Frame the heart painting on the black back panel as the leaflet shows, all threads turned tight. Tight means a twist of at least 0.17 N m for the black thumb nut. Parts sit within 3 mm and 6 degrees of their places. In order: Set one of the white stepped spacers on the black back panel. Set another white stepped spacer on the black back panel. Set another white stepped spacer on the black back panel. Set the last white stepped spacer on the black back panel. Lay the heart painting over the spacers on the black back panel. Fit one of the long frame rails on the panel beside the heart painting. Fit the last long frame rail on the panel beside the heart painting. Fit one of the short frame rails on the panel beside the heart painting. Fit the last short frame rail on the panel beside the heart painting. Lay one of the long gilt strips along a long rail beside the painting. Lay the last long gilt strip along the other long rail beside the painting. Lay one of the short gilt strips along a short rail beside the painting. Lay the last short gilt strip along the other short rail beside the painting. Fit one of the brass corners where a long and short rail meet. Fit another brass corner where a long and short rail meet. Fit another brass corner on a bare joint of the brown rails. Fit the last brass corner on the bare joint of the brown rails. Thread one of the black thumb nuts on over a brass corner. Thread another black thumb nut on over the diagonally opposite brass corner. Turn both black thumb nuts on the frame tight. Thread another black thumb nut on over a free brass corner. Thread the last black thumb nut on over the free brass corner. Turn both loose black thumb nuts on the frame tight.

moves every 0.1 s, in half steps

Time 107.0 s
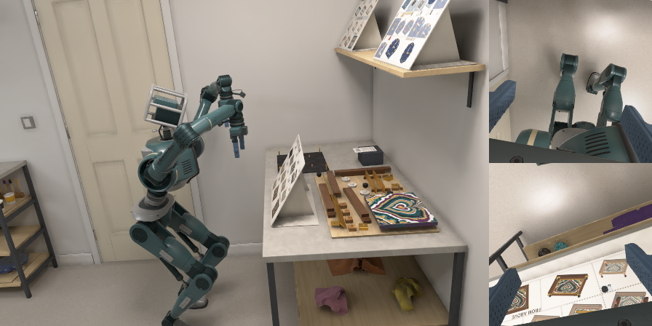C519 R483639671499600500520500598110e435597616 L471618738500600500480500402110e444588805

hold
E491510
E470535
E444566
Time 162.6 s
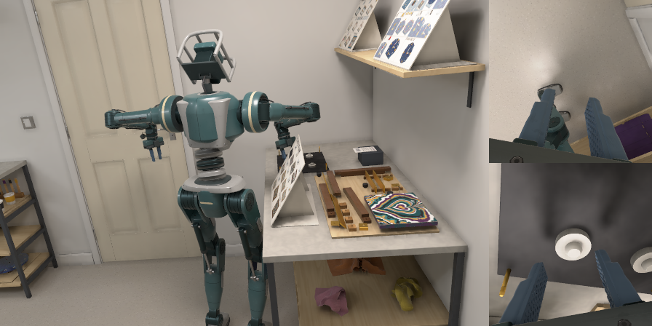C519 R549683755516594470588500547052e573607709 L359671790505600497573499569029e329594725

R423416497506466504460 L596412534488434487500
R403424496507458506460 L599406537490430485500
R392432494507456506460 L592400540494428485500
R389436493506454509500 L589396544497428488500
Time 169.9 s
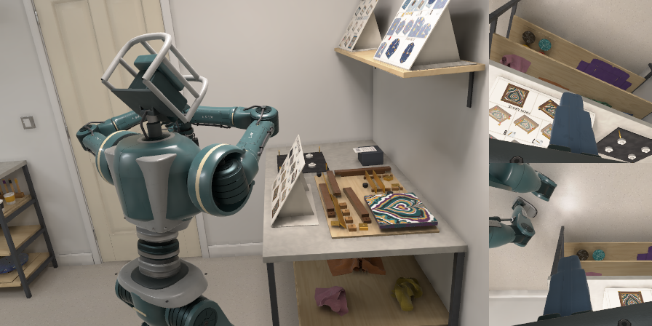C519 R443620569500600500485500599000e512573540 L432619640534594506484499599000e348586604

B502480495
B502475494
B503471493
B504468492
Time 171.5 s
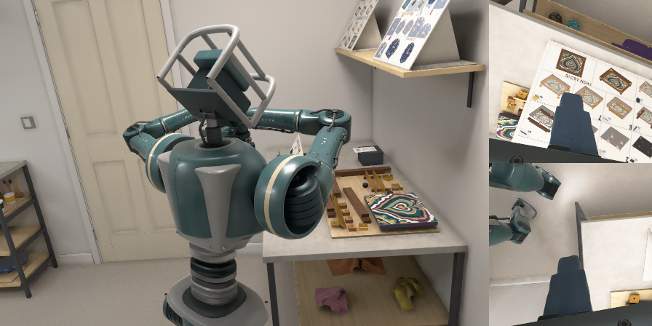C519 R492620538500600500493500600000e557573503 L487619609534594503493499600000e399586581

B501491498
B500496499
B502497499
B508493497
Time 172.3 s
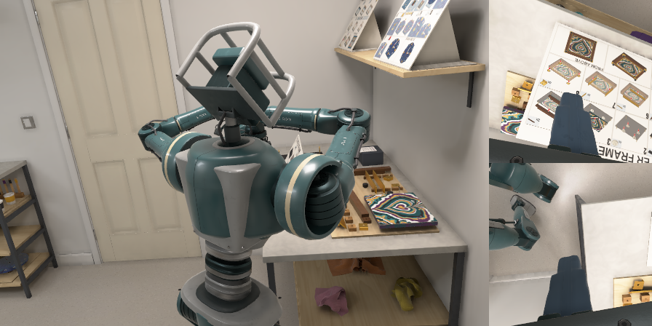C519 R506620536500600500495500600000e570573500 L502619608534594502495499600000e414586582

B534469489
B537467488
B540464487
B541463486
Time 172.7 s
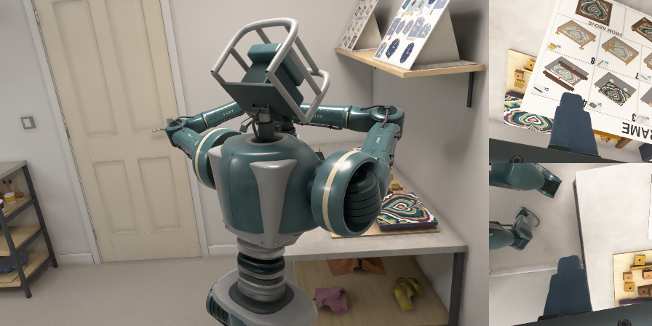C519 R529620536500600500499500600000e592573498 L528619608534594501498499600000e439586585

B542462486
B542462486
B541463487
B538465488
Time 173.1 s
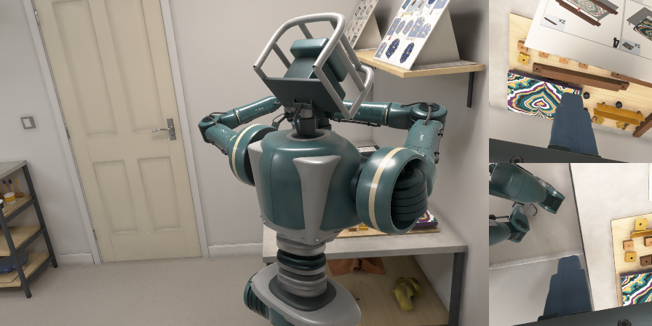C519 R556620535500600500503500600000e617573494 L558619607534594500502499600000e468586587

B535468488
B532471489
B528475491
B523480493
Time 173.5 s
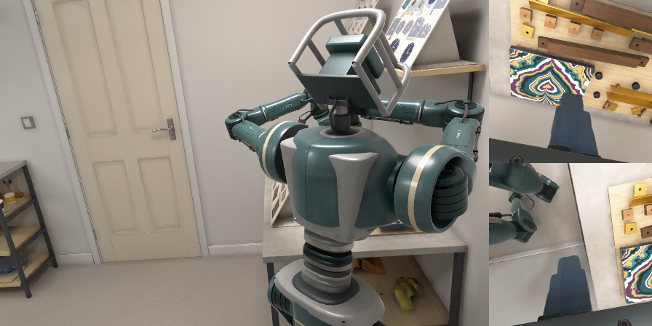C519 R577620533500600500506500600000e637573490 L582619605534594499506499600000e491586588

B517485494
B511490496
B505495498
hold
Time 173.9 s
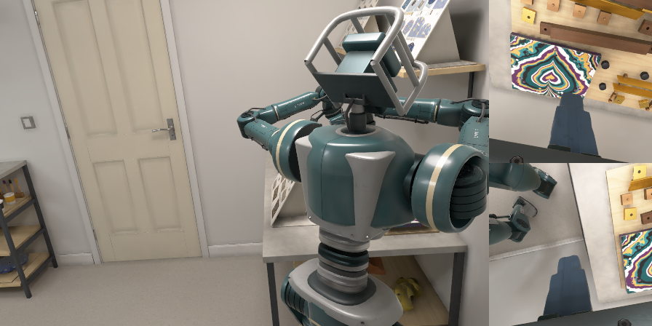C519 R585620533500600500507500600000e644573489 L590619604534594498507499600000e499586588

hold
hold
hold
hold
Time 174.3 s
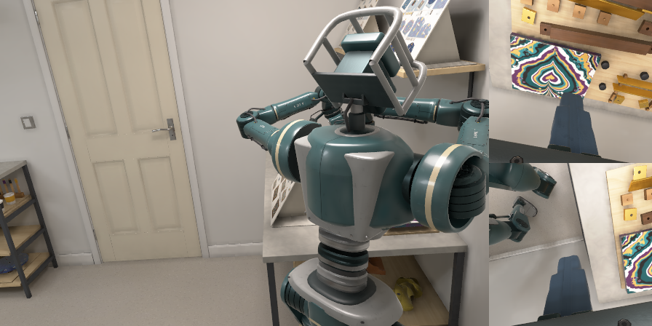C519 R585620533500600500507500600000e644573489 L590619604534594498507499600000e499586588

hold
hold
R513518512 L516518509
R529538527 L533538523
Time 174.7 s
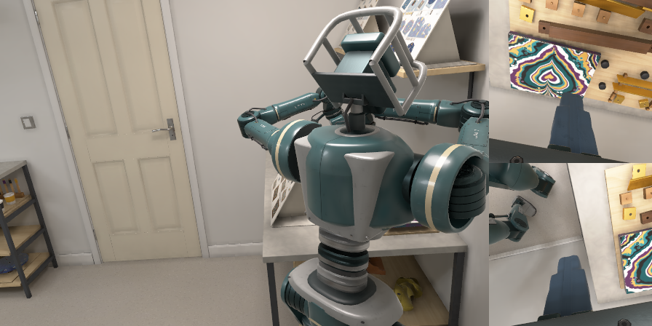C519 R586622534500600500507500600000e645574489 L592622605534594498507499600000e500586589

R547560544 L552560534
R559574555 L566574542498502499500
R565582560 L572582547
R567584561 L574586551
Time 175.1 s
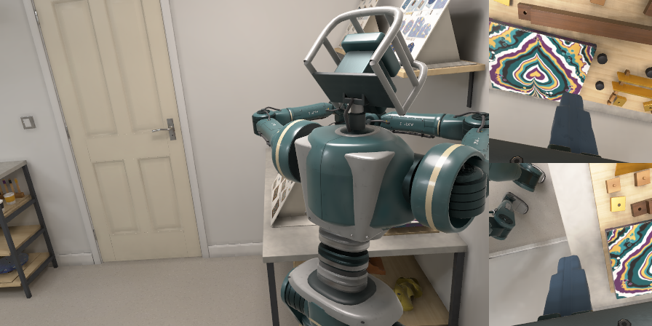C519 R599638546500600499507501600000e647582489 L606637614534594497508501600000e512587593

R566586555 L574586548
R566586548 L573584543
R568584539 L571582536
R567582531 L567582531e587528501
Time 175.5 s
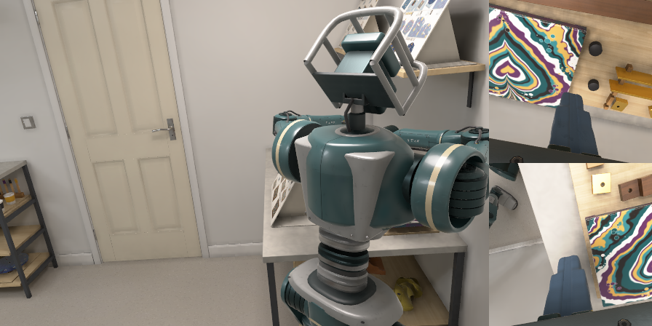C519 R613656555500600499507501600000e647592489 L621655623534594496508501600000e531592596

R565578517 L563580523
R564578506 L562578517
R563576500 L562576512
R560572500 L558574509
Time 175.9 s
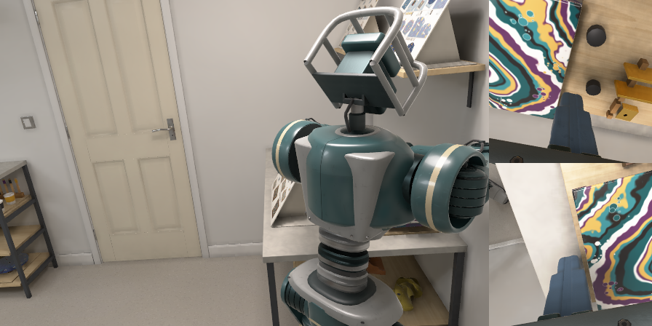C519 R627673556500600499507501600000e649601487 L634672626535594497508501600000e548600593

R550560500 L548562509
R538544499 L535546507
R521522499 L519524505
R506506499
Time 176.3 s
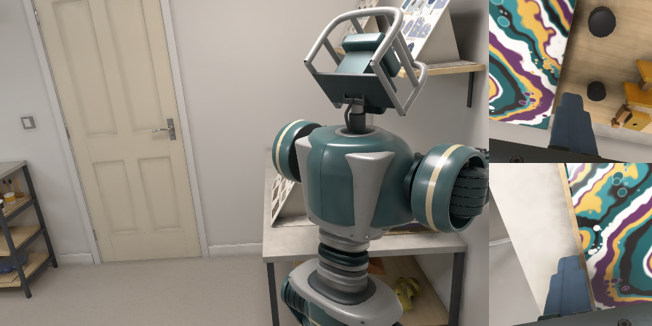C519 R634681556500600499507501600000e649607486 L640680627535594497508501600000e561607588

hold
hold
hold
hold
R502512501 L500512500
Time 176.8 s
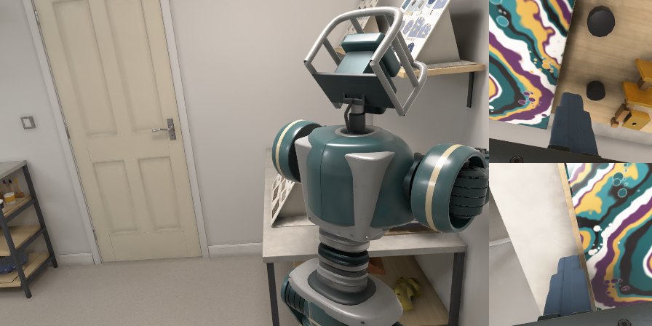C519 R633681556500600499507501600000e649607486 L640680627535594497507500600000e561607588

R502526501 L500526500
R500534500 L501534498
R500530500 L501532498
R500528500 L498528499
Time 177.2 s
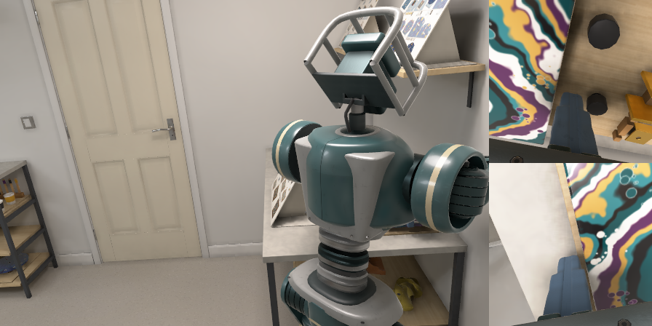C519 R634688556500600499507501600000e648610486 L640687627535594497507500600000e563611586

R499524502 L498524499
R499514504 L500514497
R500504507 L502504494
R501500508 L499500492
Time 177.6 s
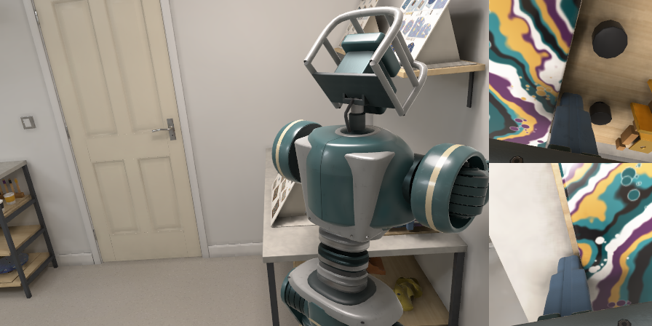C519 R634690557500600499507501600000e646612487 L641689626535594497507500600000e564612585

R501500508 L499500492
R501500508 L499500492
R500500507 L500500493
R500500507 L502500491
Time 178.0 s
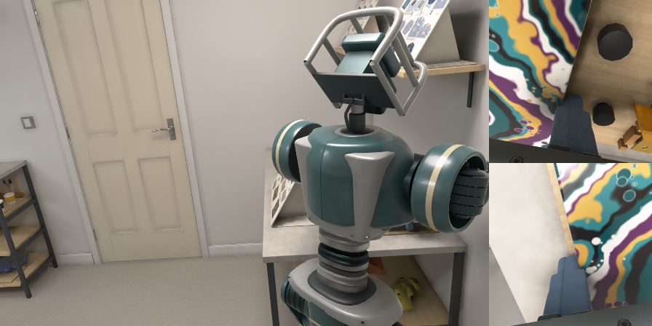C519 R634690558500600499507501600000e644612488 L640689625535594498507500600000e562612587

R500500507
hold
hold
hold
L501500496
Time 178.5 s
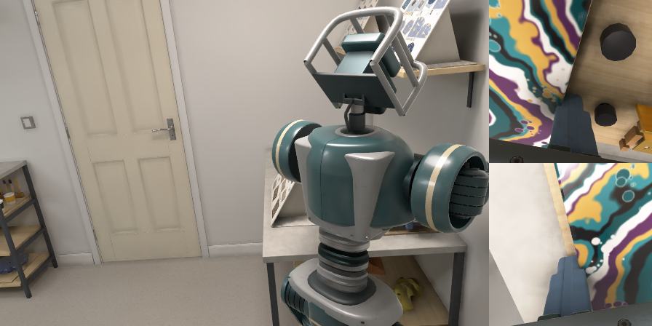C519 R634690558500600499507501600000e643612488 L640689624535594497507500600000e562612587

hold
R499498502 L501498496
R498486503 L498486496
R496470505 L496472495
R491460506 L491462496
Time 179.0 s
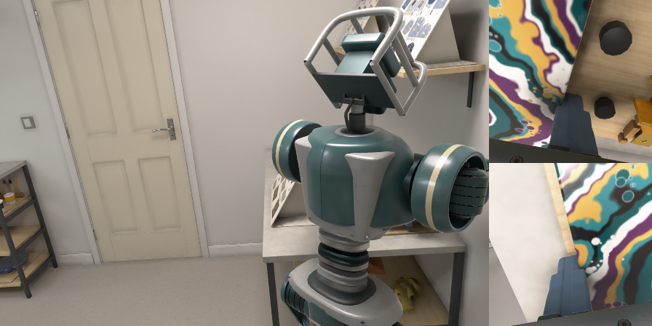C519 R633687559500600499507501600000e644611488 L639686624535594498507500600000e560610588

R486456505 L486458495
R484456505 L482456494
R481458505 L479460494
R481464505 L481468495
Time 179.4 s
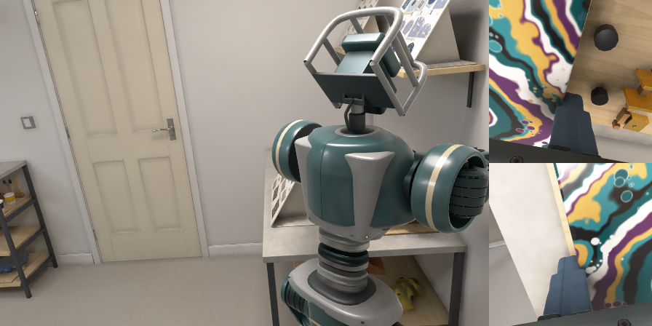C519 R629678560500600499507501600000e645606489 L635677624535594498507500600000e552604592

R484472505 L486476495
R490484503 L491486496
hold
hold
hold
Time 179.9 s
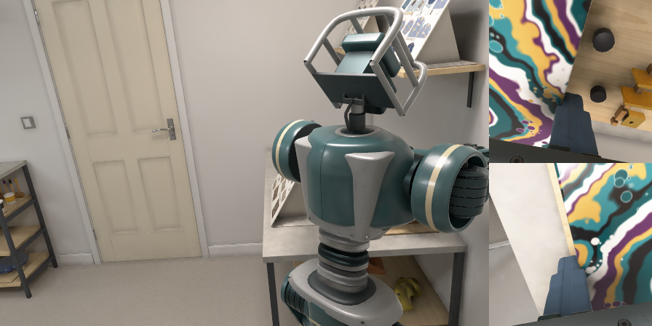C519 R628676560500600499507501600000e645604489 L634675624535594497507500600000e549602593

hold
B499501500
B498501500
B497502500
B497503500
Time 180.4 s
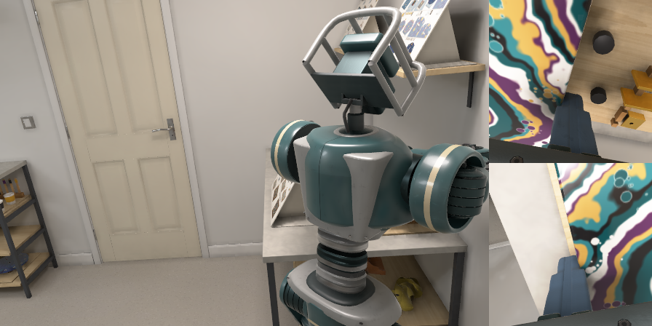C519 R627676560500600499507501600000e644604489 L633675624535594497507500600000e548602593

B496503500
B495503500
B494504500
B494505500
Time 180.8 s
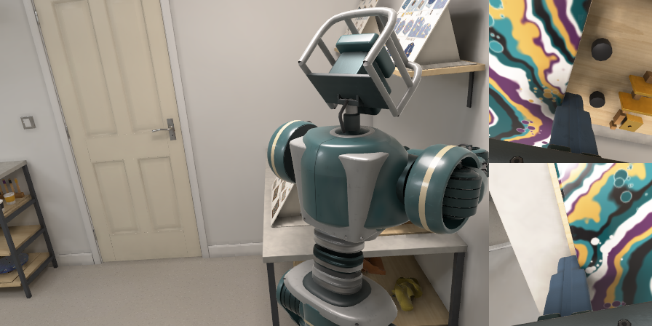C519 R624675560500600499507501600000e642604489 L630675623535594497508500600000e546602593

B494505500
B493505500
B492506500
B492506500
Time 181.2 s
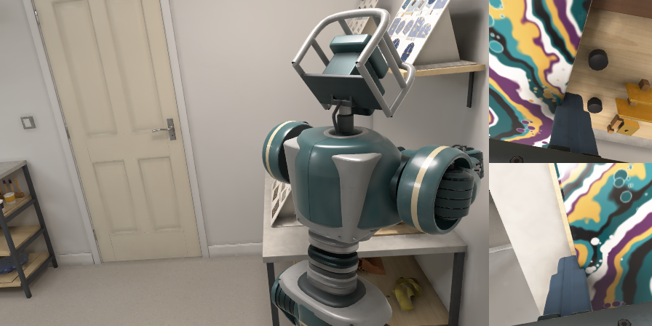C519 R620676560500600499507501600000e638604489 L626675623535594497508500600000e542602593

B492506500
B492507500
B491507500
B491507500
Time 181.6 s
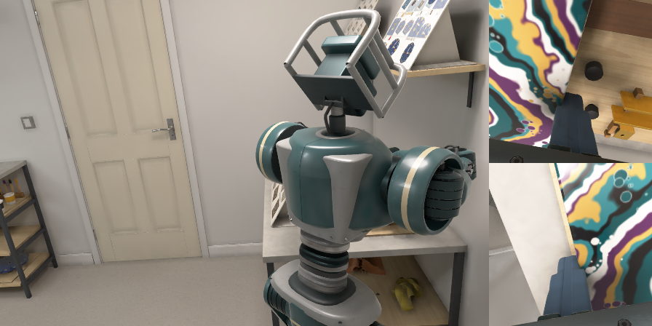C519 R615676560500600499507501600000e633604489 L622675624535594497508500600000e538602593

B491506501
B491506500
B492506500
B492507500
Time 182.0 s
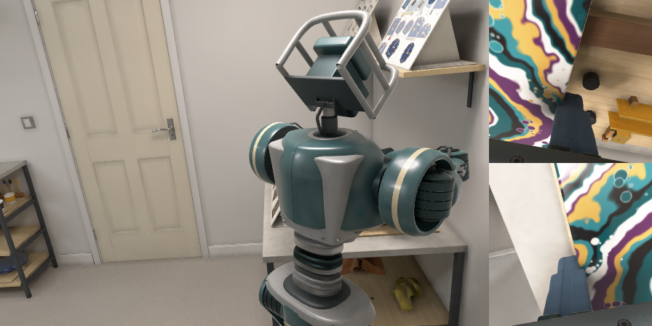C519 R611675560500600499507501600000e629604489 L617675624535594497507500600000e533602593

B492506500
B492506500
B493505500
B494505500
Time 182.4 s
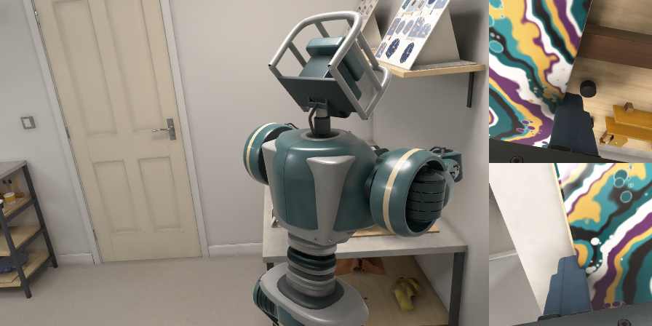C519 R607675560500600499507501600000e625604489 L613675624535594497507500600000e529602593

B495504500
B495504500
B496503500
B496503500
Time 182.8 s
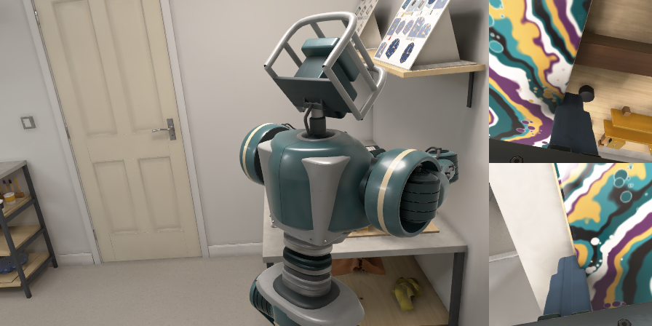C519 R604675560500600499507501600000e622604489 L610675624535594497507500600000e526602593

hold
B498501500
hold
B499501500
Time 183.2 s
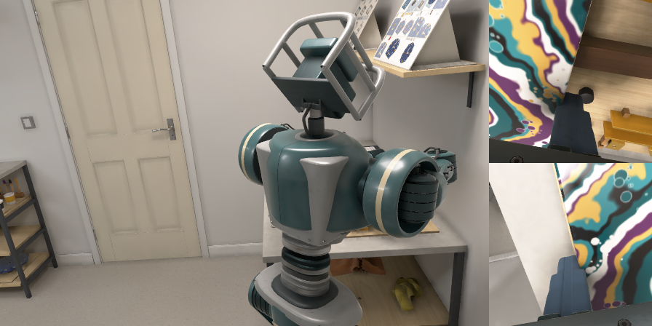C519 R604676560500600499507501600000e621604489 L610675624535594497507500600000e525602593

B498502500
B497502500
hold
hold
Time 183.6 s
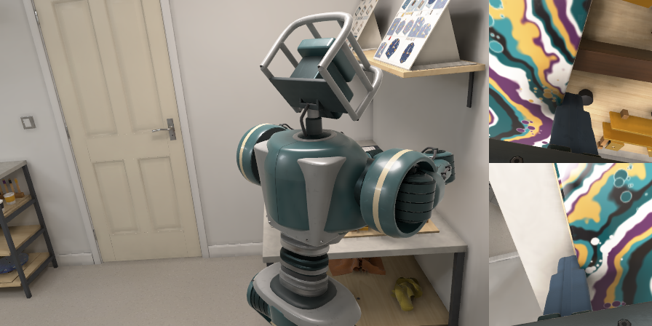C519 R602675560500600499507501600000e620604489 L608675624535594497507500600000e524602593

hold
hold
hold
R496486492 L494486491
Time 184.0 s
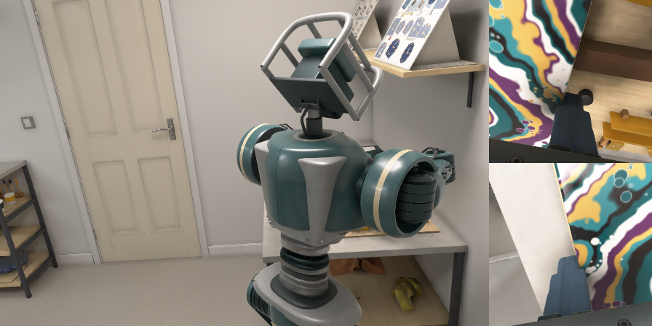C519 R602675560500600499507501600000e620604489 L609675623535594497507500600000e524602593

R491470483 L491470483
R485454476 L485454473
R482446471 L481448468
R481442468 L481444465
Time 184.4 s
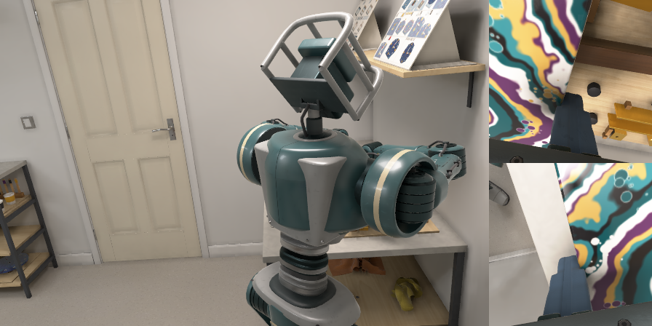C519 R599666554500600500507500600000e625599486 L605665618535594498507500600000e517597594

R481440468 L481442465
R481440468 L481440465
R480440467 L479442464
R480440467 L479442464
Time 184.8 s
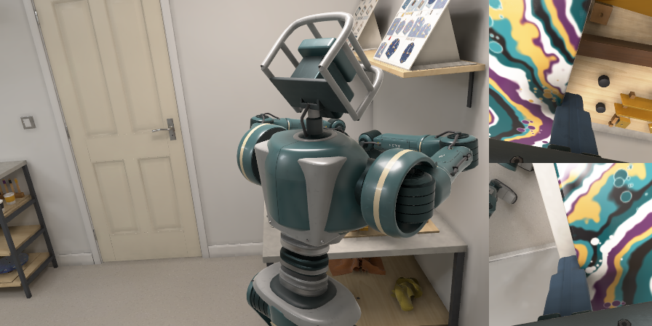C519 R595653547500600500507500600000e630592482 L601653611535594498507500600000e509592595

R480440470 L481442465
R481440468 L481442465
R480440467 L481442465
R480440467 L481442465
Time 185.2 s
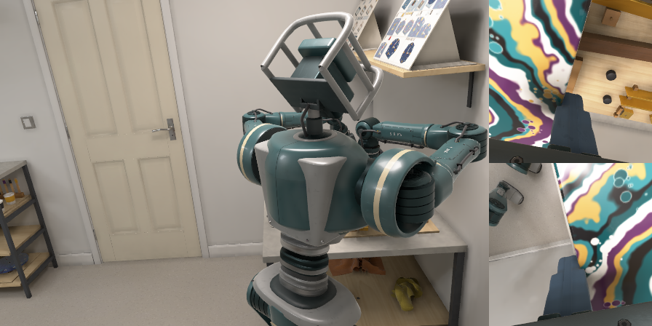C519 R591641541500600500507500600000e633585479 L597640604535594498507500600000e503587595

R481440468 L481442465e475474496
R481440468 L481440465
R481440468 L480442467500500500500
R480442470 L480444467
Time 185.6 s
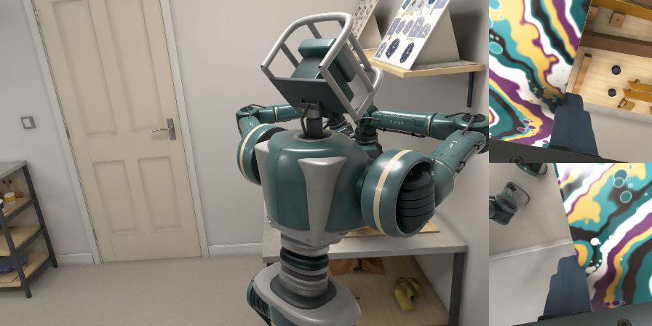C519 R587629534500600500507500600000e634579476 L592628597535594498507499600000e498583594

R482446471 L481448468
R485456476 L487458475
R491468483 L492470481
R496482492 L494484491
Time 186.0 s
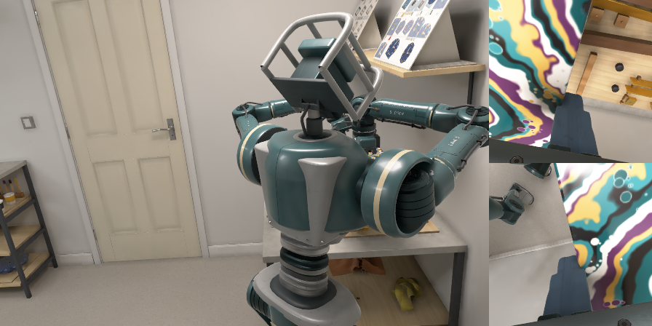C519 R584621529500600500507500600000e634574475 L590620592535594498507499600000e495580594

hold
hold
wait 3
B499501500
B498501500
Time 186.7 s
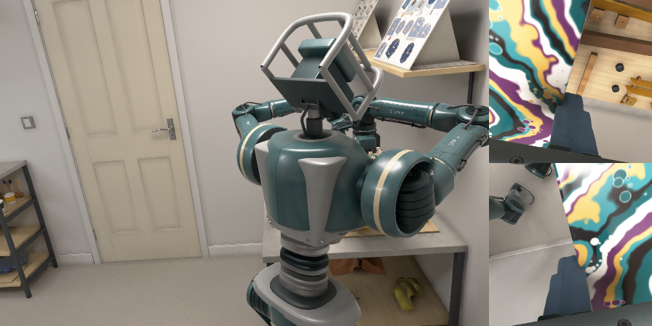C519 R584620529500600500507500600000e634574475 L589620592535594498507500600000e495580594

B498502500
B497502500
B496503500
B496503500
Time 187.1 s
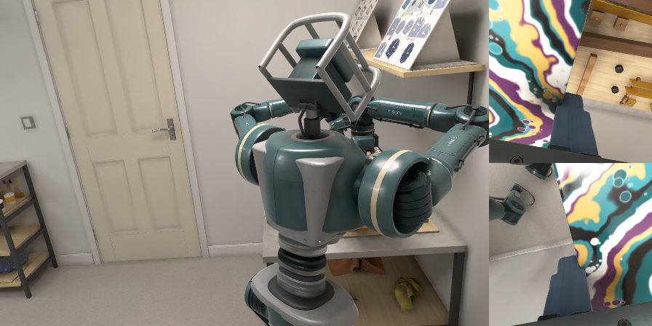C519 R583620529500600500507500600000e633574475 L588620592535594498507500600000e493580594

R498498499 B496504500
B495504501
B494504501
B493505500
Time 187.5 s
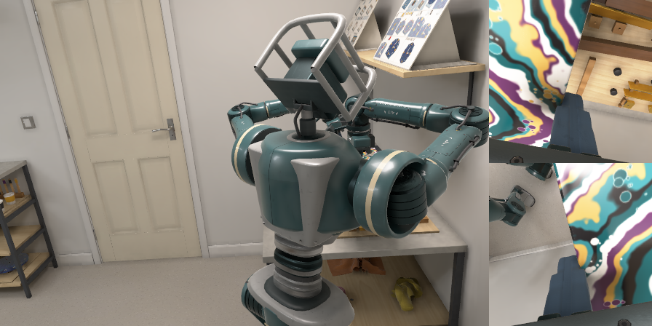C519 R580620529500600500507500600000e630573475 L585620593535594498507500600000e491580594

B493505500
B493506500
B493506500
B492506500
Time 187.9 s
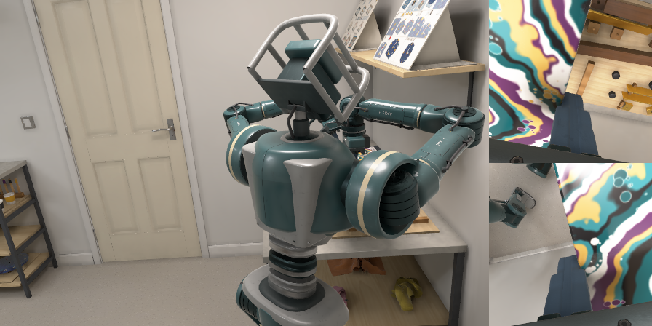C519 R576620529500600500507500600000e626573475 L581620593535594498507500600000e487580594

B492506501
B491506501
B491507500
B491507500
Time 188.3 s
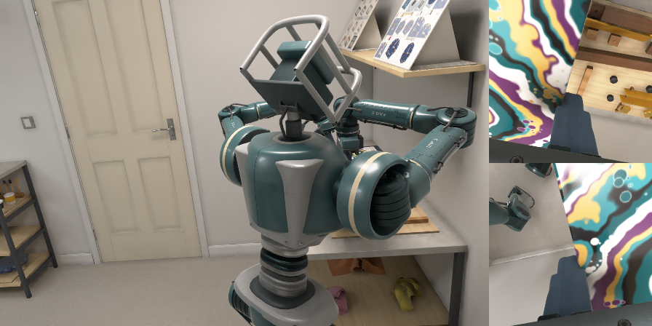C519 R571620529500600500507500600000e622573475 L576620593535594498507500600000e482580594

B492507500
B491507501
B491507501
B491506500
